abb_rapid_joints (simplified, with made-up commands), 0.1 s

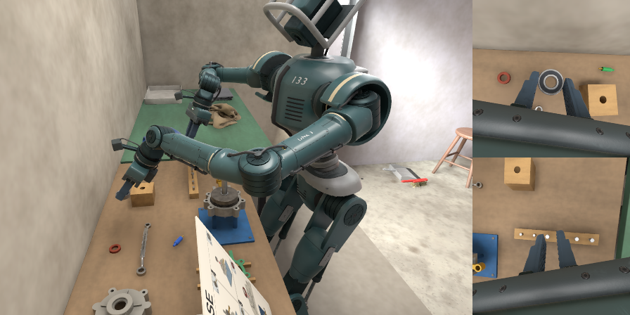R joints 75 64 -75 140 -116 87 70, 381 -213 175, 40 3 -91, 7 -100 0, 18. L joints 73 14 -80 76 -130 63 42, 622 -17 123, 54 -24 -81, -40 -92 0, 39. Torso joints 417. Base. Camera 606 782 598, -34 -83 -44, -93 37 2
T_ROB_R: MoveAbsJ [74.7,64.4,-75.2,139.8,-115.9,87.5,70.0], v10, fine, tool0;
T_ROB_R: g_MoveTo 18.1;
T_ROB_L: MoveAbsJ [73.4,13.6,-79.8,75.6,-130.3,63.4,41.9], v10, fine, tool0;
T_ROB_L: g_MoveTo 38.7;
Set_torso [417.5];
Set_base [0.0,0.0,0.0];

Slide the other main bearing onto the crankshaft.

T_ROB_R: MoveAbsJ [74.6,64.5,-75.2,139.8,-116.0,87.4,69.9], v10, fine, tool0;
T_ROB_L: MoveAbsJ [73.1,20.8,-79.5,91.3,-131.6,69.3,48.3], v800, fine, tool0;
T_ROB_L: g_MoveTo 28.9;
Set_base [0.0,0.1,0.0];
